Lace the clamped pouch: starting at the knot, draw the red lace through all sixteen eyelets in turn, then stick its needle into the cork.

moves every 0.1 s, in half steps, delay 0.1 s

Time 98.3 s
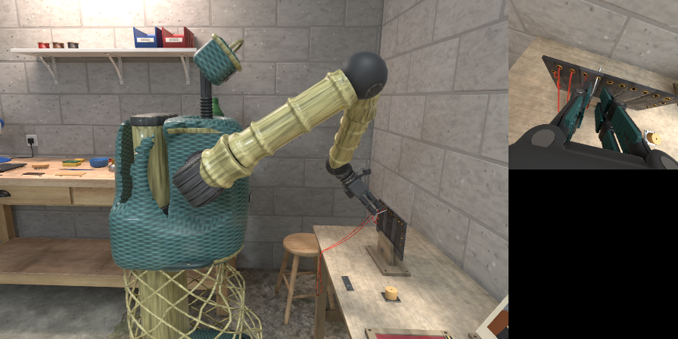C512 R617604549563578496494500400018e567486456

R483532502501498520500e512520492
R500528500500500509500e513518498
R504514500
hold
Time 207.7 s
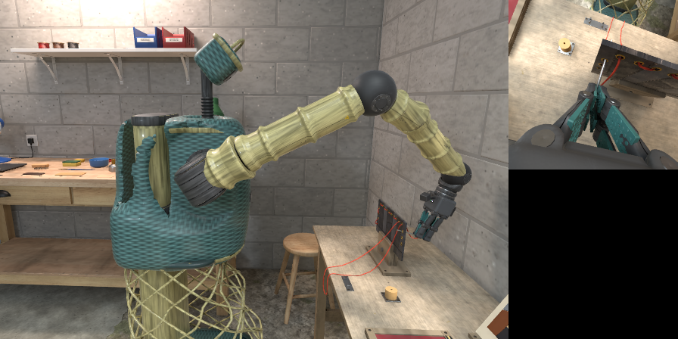C512 R645611508471596501505500600003e572491462

R463480502499502476500
R466486503500500482500e462450490
R474494502499500489500e476470492
R485498501
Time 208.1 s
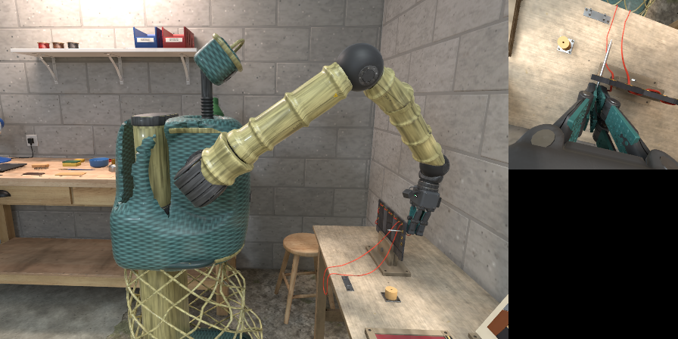C512 R638608509486599500505500600003e563479460

hold
hold
R498500501500500500512
hold
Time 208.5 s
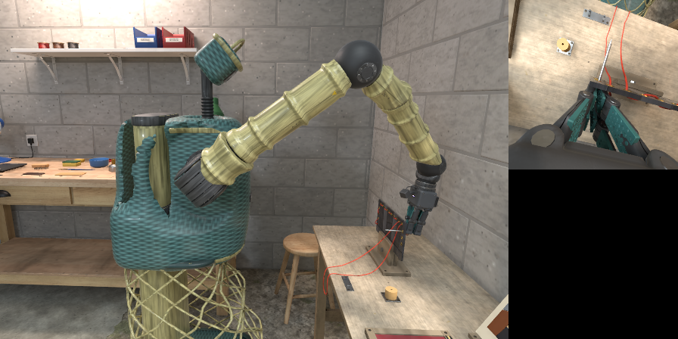C512 R638608509486599501506500600009e563479460

hold
hold
R499488498
R504468498
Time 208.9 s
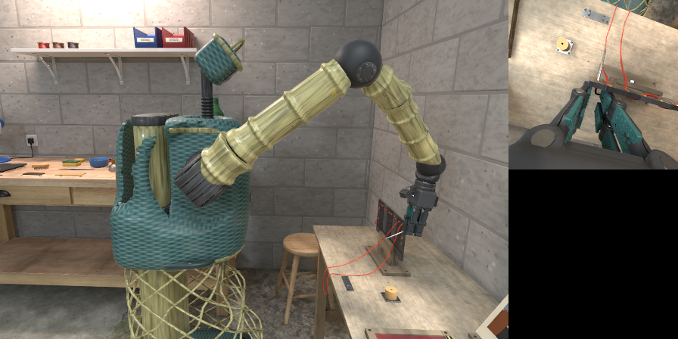C512 R638608509486599501506500600018e563478460

R506444499
R507430501
R490440498499500494500
R454464493498500487500e446446486
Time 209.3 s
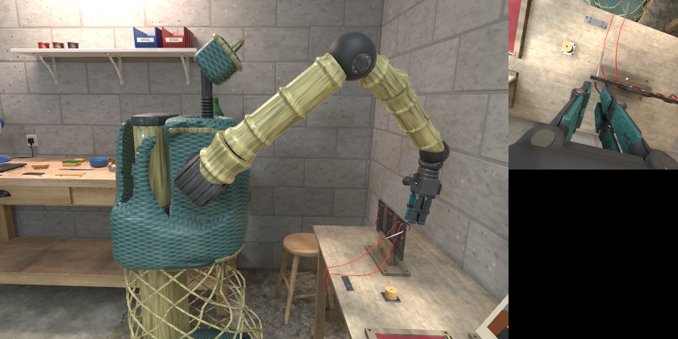C512 R638595508488599501506500600018e557471459

R426482489498500481500
R414494488498500479500
R429514492500500482500
R462536496499500489500
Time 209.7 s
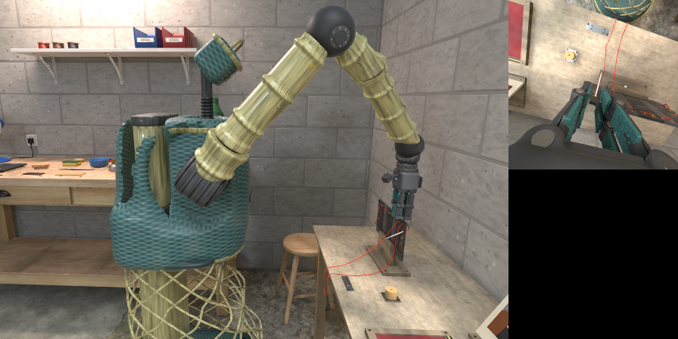C512 R622594506503600500506500600018e543458458

R491550495
R506548499500500500500
R506536508e526520507
R505520520
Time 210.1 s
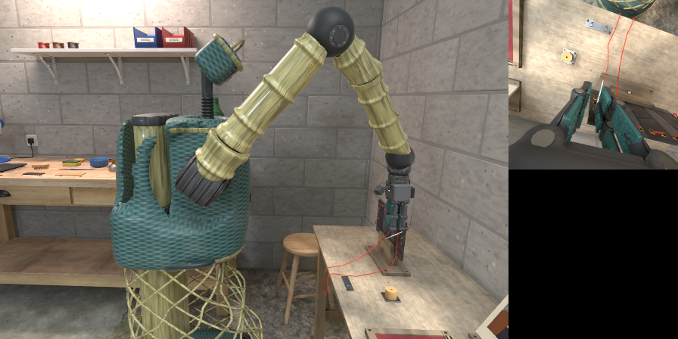C512 R621604506505600500506500600018e547461462

R504518522
R503522516
R503520505
hold
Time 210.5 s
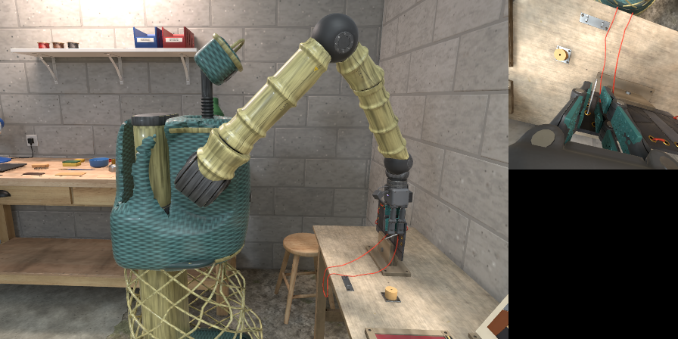C512 R622608509505600499506500600018e550463465

R500502500
hold
hold
hold
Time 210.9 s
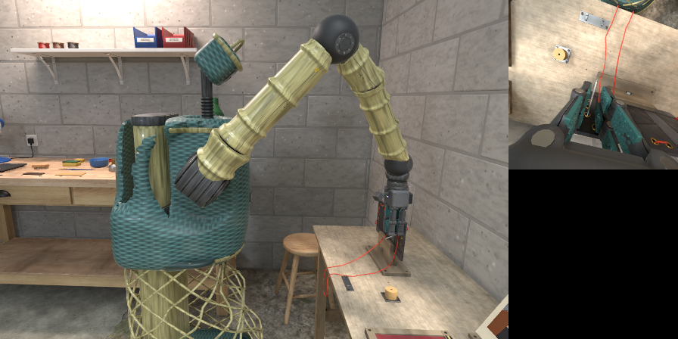C512 R622608509505600499506500600018e550463465

hold
hold
hold
hold
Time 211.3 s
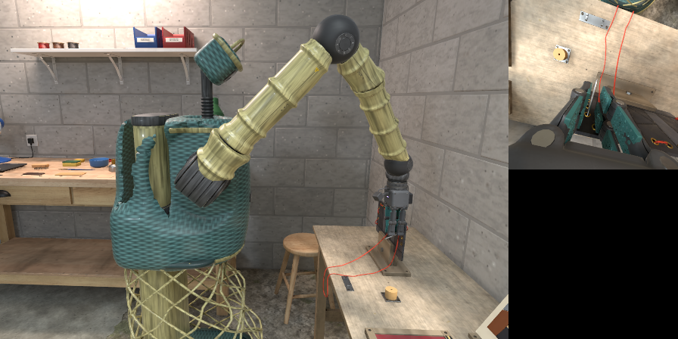C512 R622608509505600499506500600018e550463465

hold
hold
hold
hold
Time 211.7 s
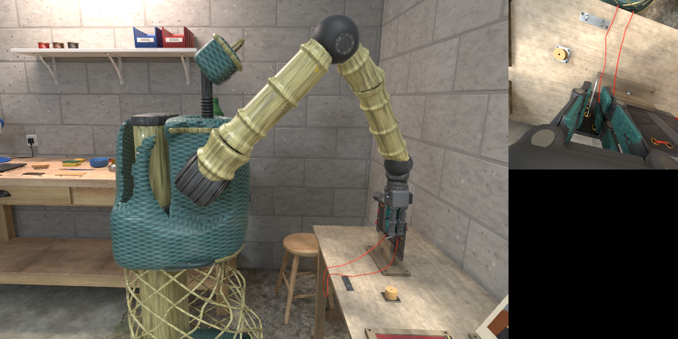C512 R622608509505600500506500600018e550463465

R503500501500500500490
R504500500
R504500500499500498500
R504498500501500497494
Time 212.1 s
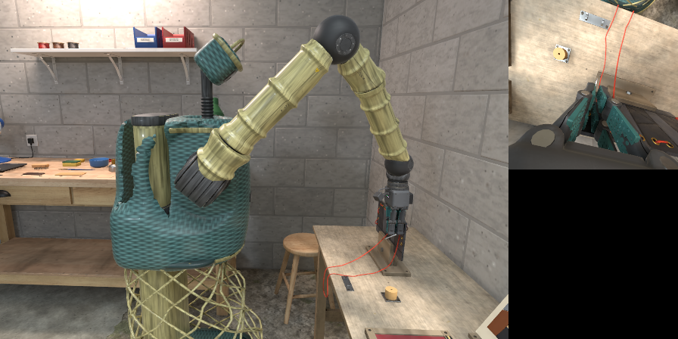C512 R623608510505600499506500600006e550464466

hold
hold
hold
R503500501500500500500
R500500500499500507500
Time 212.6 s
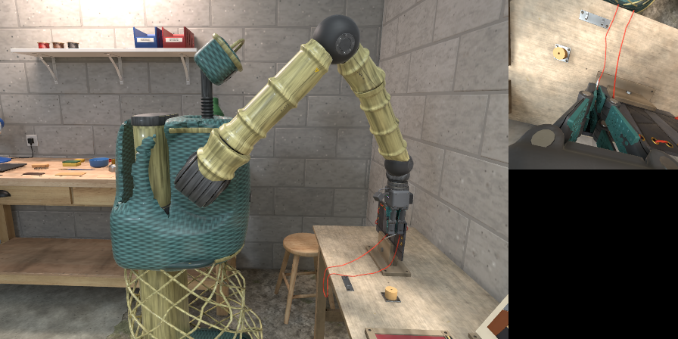C512 R623608509505600500505500600003e550464465

R493500499501500515500
R476502501502500523500
R457500499501494529500
R434494483495460536500e516526455
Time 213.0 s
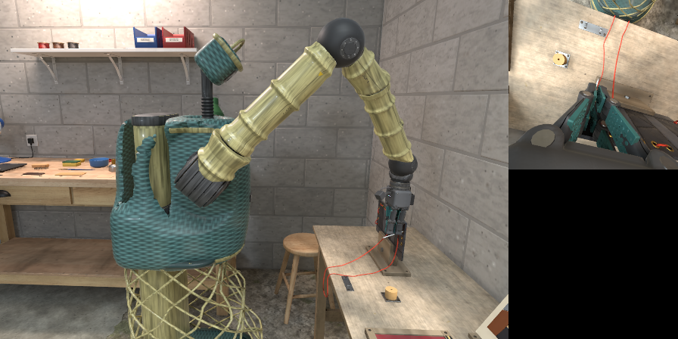C512 R619609509492600501505500600003e553468459

R417486467492424539500e511526450
R425490456490406534500e507516474
R443494456486400527500e506508499
R461498461485398519500e503498510
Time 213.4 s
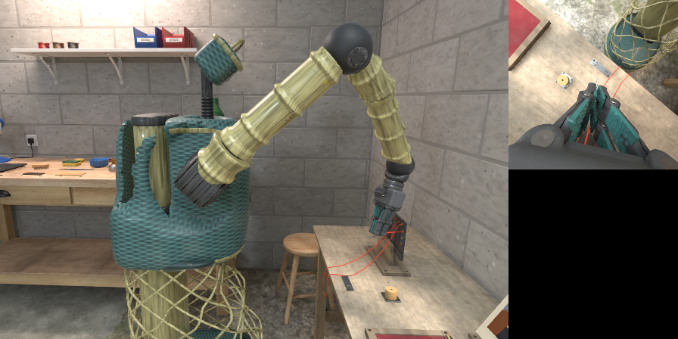C512 R603607502472594482450501586003e555471452

R474502464486396513500e496490515
R488502470490394507500e489486514
R501502479493394504500e484482508
R513504496496396500500e485484501
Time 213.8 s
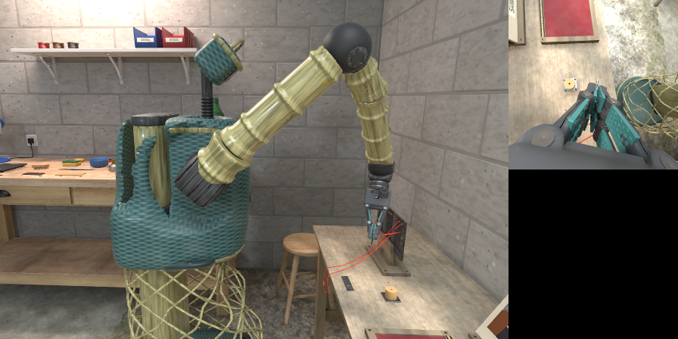C512 R599607495489590457403500525003e553469454

R523506506497394499500e485488492
R529506515499394498500e486492480
R532506524502394499500e488496466
R532510538503394501500e491504458
